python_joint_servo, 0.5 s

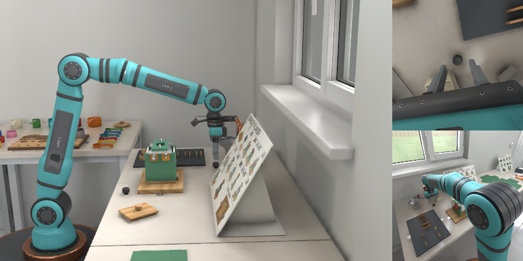R joints -15 10 99 0 71 0, 722 180 46, 1 0 -100, -26 96 0, 48. Camera 1094 -1551 586, -25 94 -24, 97 25 -2
arm.servo_j([-0.267, 0.174, 1.726, -0.003, 1.233, 0.000])
arm.gripper.move(0.048)

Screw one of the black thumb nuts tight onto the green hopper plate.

arm.servo_j([-0.266, 0.193, 1.773, -0.003, 1.167, 0.000])
